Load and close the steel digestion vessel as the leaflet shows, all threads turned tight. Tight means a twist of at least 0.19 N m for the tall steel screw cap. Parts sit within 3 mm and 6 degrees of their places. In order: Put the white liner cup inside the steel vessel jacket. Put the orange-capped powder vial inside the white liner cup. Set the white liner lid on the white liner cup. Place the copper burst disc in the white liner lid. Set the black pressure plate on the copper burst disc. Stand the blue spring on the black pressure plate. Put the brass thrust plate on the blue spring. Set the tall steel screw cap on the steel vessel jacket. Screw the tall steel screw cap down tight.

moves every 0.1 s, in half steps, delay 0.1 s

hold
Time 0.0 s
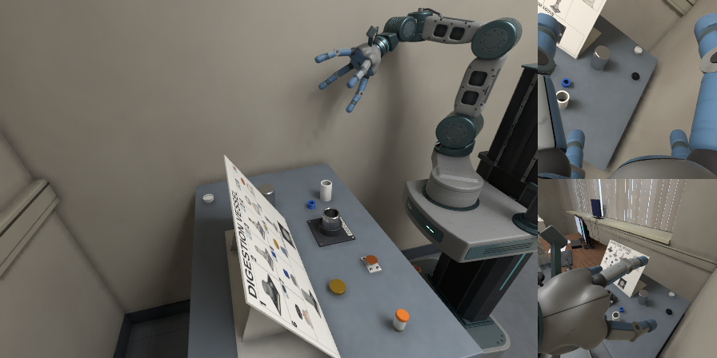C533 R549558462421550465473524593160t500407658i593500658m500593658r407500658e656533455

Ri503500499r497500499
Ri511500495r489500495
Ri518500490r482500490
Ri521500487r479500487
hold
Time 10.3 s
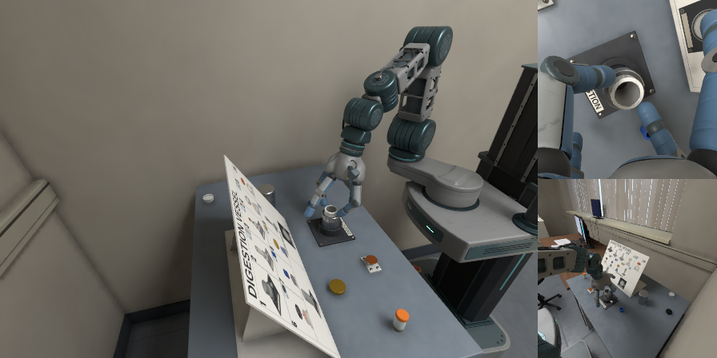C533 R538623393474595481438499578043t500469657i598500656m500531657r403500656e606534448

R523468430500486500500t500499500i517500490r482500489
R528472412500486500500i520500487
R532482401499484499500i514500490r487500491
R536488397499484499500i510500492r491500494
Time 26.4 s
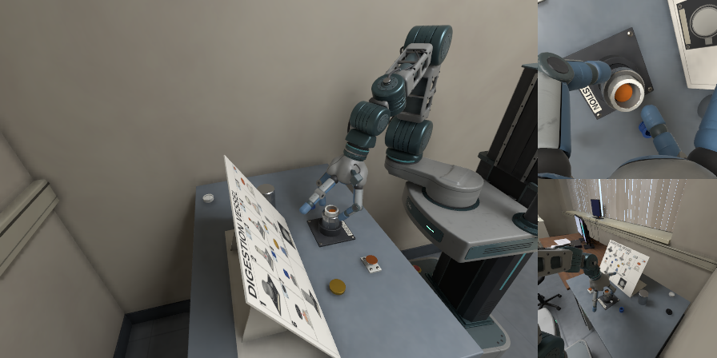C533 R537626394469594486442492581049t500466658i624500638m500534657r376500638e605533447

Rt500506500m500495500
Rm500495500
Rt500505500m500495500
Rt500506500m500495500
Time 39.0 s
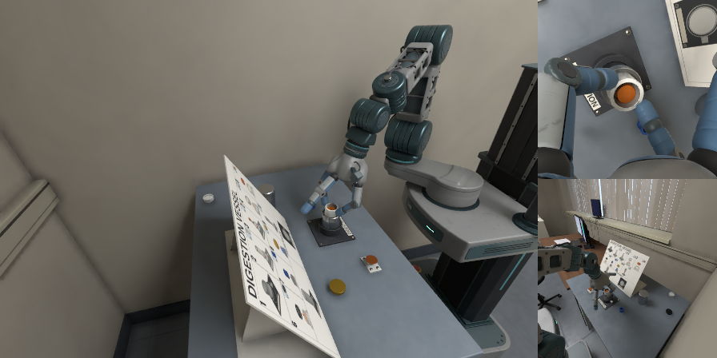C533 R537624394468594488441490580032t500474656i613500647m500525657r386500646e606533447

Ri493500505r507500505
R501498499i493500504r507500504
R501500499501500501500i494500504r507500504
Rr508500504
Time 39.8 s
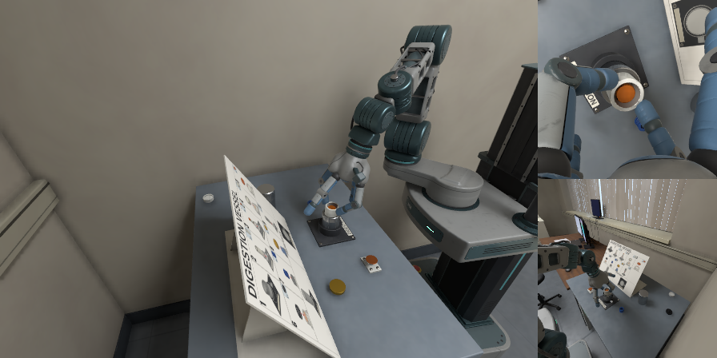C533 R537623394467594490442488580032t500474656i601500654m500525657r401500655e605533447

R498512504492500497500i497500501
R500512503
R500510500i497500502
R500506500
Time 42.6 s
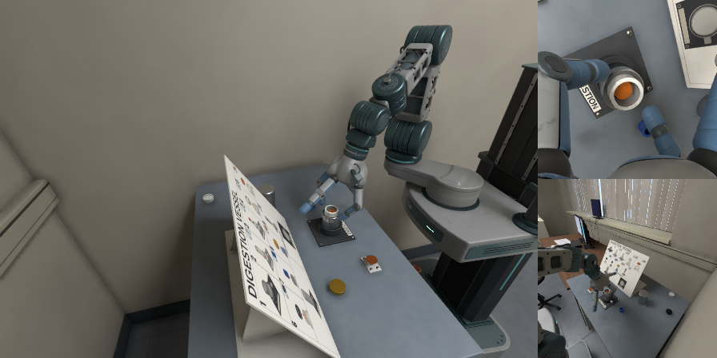C533 R537626394468594487442492581056t500462657i624500638m500537657r376500639e605533447

hold
Rt500505500m500496500
hold
Rt500505500m500496500
Rt500505500m500496500
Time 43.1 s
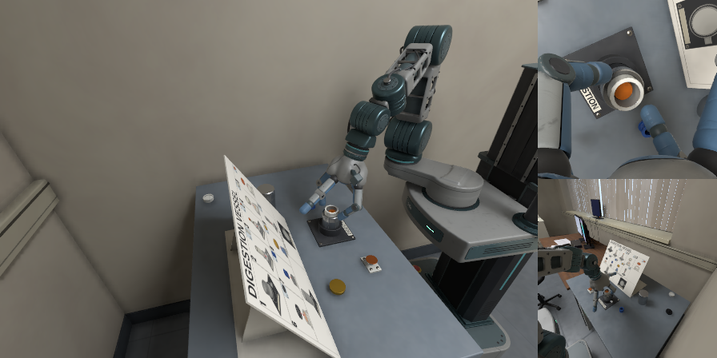C533 R537626394468594487441492581049t500466657i624500638m500534657r376500639e605533447

Rt500505500m500496500
Rt500505500m500496500
Rt500505500m500496500
Rt500505500m500496500
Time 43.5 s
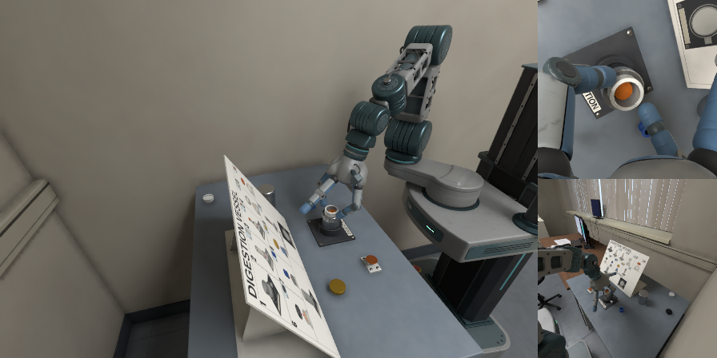C533 R537626394468594487441492581038t500472658i624500638m500530657r376500639e605533447

Rt500505500m500496500
Rt500501500m500496500
Rt500503498m500495498
Rt500507496i497500503m500490495r503500503
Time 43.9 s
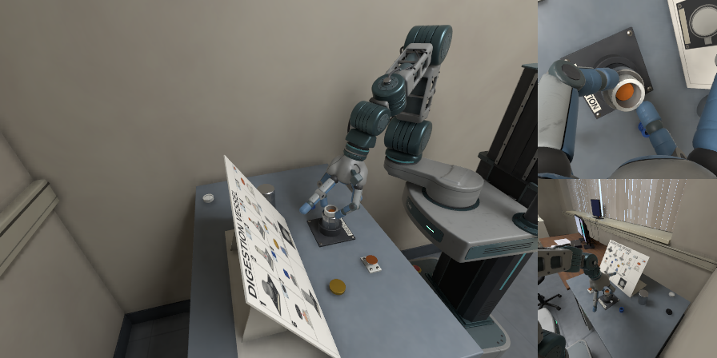C533 R537626394468594487441492581034t500474658i624500638m500528658r376500638e605533447

Rt500511495i493500506m500486493r507500506
R501498499i493500506r507500506
R500496500i493500506r507500506
R500496500i493500505r507500505
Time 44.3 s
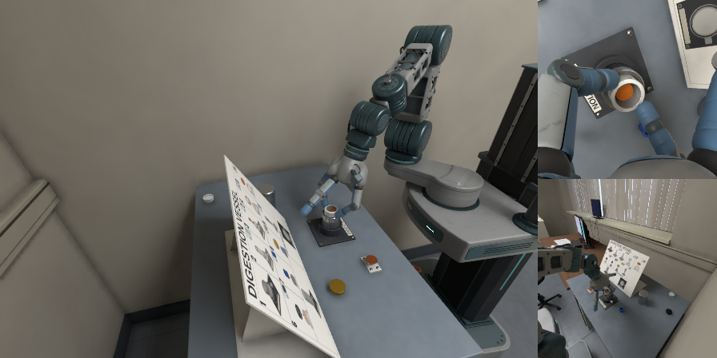C533 R537626394469594487441492581032t500476657i617500644m500527656r383500644e605533447

Ri493500505r507500505
R500498500i493500505r507500505
Ri493500505r507500505
Ri493500505r507500504
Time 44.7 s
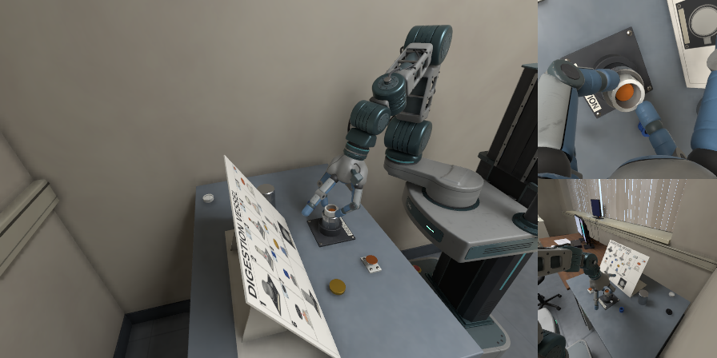C533 R537625394468594487441492581032t500476657i609500650m500527656r391500650e605533447

Ri496500502r503500502
R500498500i501500500
R499494501497500497500i504500498r502500501
R499492501496500496500r501500501
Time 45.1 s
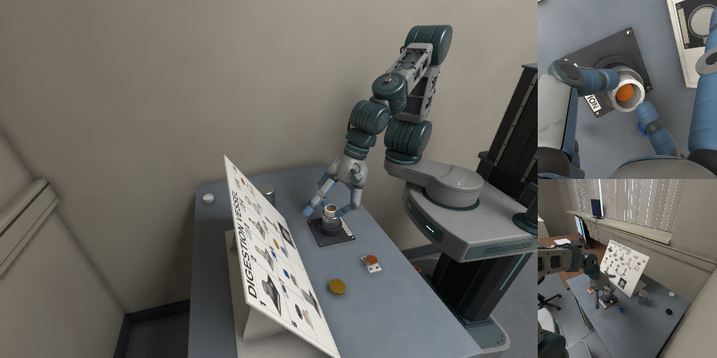C533 R537625394469594486441492581032t500476657i606500652m500527656r394500652e606533447

R499492501
R500492500
R500494500r497500498
Rr496500497
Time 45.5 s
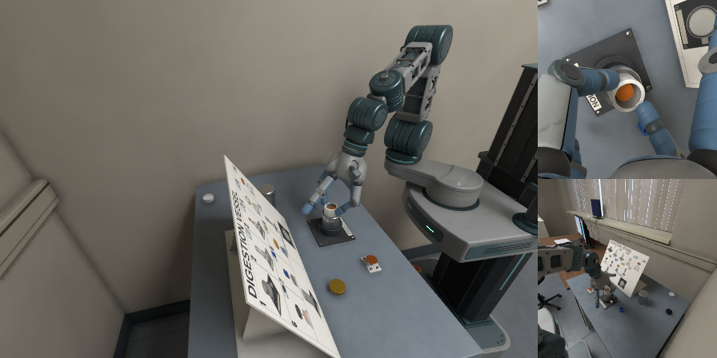C533 R537623394470594485441494581032t500476657i609500650m500527656r395500653e606533448

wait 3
R500498500
hold
R500500500
hold
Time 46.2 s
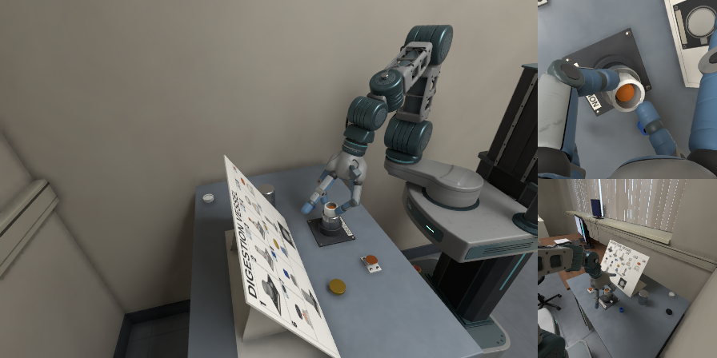C533 R537623394470594485441494581032t500476657i609500650m500527656r391500650e606533448

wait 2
R501504499500500503500
R503510497504500504500
R501510499
R500508500
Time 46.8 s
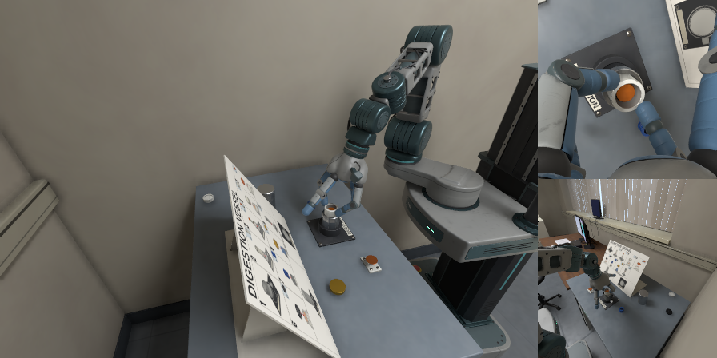C533 R537625394468594487442492581032t500476657i609500650m500527656r391500650e606533447

R500506500
R501504499
hold
hold
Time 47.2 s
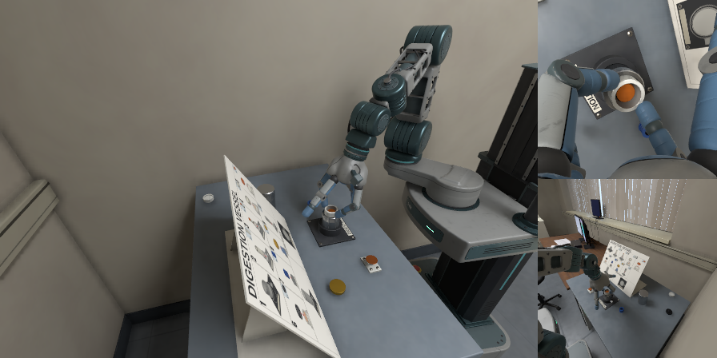C533 R537626394468594487442492581032t500476657i609500650m500527656r391500650e605533447

hold
Rt500505498m500493497
Rt500499500m500499500
Rt500498500m500502500
Rt500496500m500504500
R500496500t500489500i504500497m500510500r496500497
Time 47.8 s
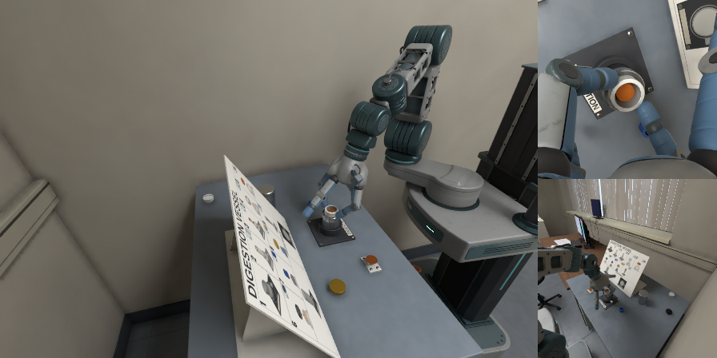C533 R537626394468594487441492581036t500474657i609500650m500528657r391500650e605533447

R500492500t500488500i507500495m500510500r493500495
R500486500t500492500i510500492m500506500
R500482500i509500492r494500495
Ri508500493r494500495
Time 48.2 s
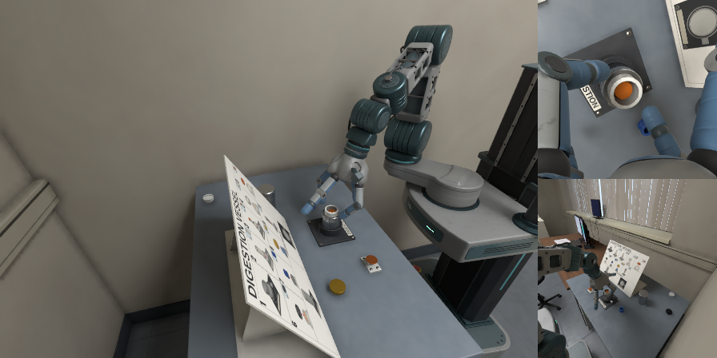C533 R538624394468594487441492581056t500463657i616500645m500537657r385500646e606533447

R500496500r494500495
Ri504500496m500500501r494500495
Rr495500495
R500498500
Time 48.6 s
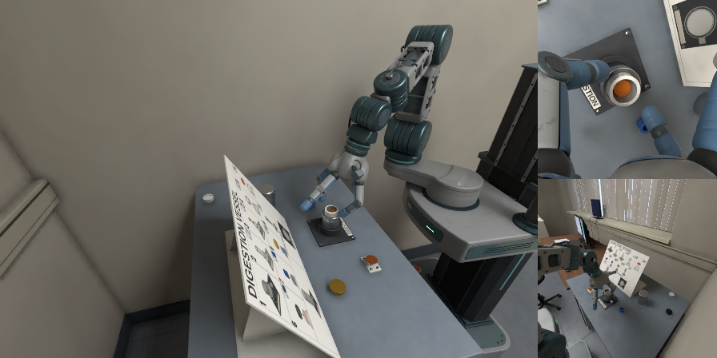C533 R538623394468594487441492581056t500463657i623500639m500537657r378500640e606533448

R504490502497504500500
R504480504496508498500
R496468517494510497500
R477460529494510497500
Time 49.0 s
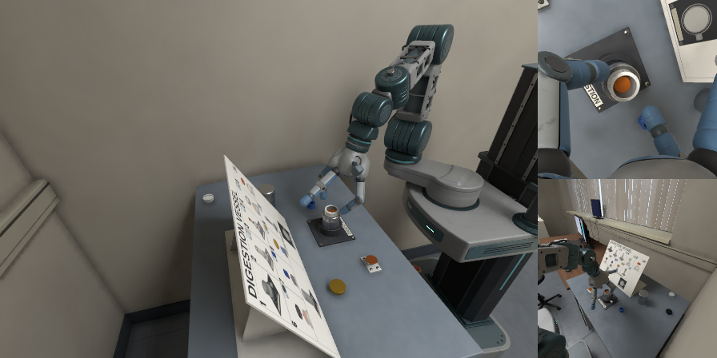C533 R538620395469594486444494583056t500463657i624500638m500537658r376500639e608533449

R452464546496512496500
R429472556496514496500
R415484561497514497500
R409492564499516499500e454510491
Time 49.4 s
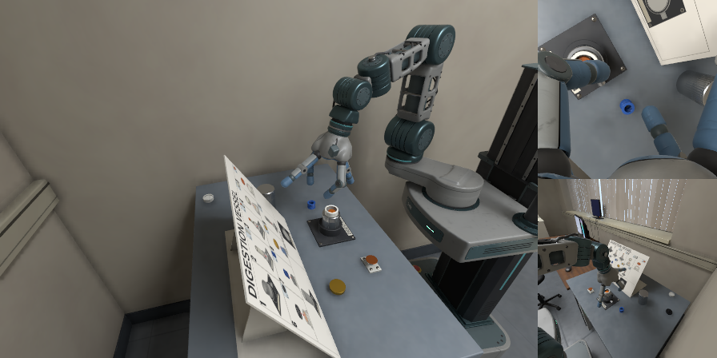C533 R524612407470594486453499588056t500463657i624500638m500537658r376500638e605533449

R406500561499518501500
R406506561500518503500
R404508555503516503500
R404512555503516503500
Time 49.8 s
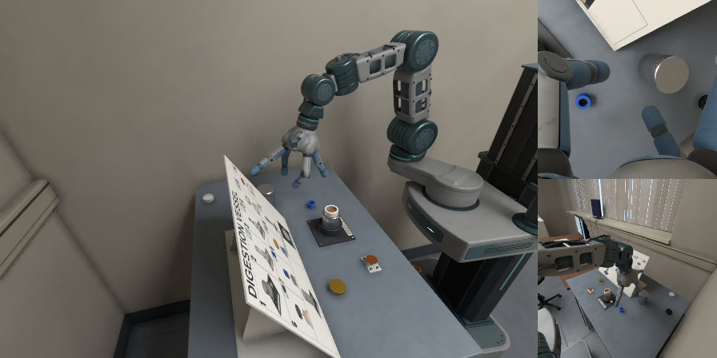C533 R507613418469594489464499593056t500463657i624500638m500537658r376500638e596536448

R404516555501518504500
R404520552501518504500
R404524549501518504500
R404528549501516504500
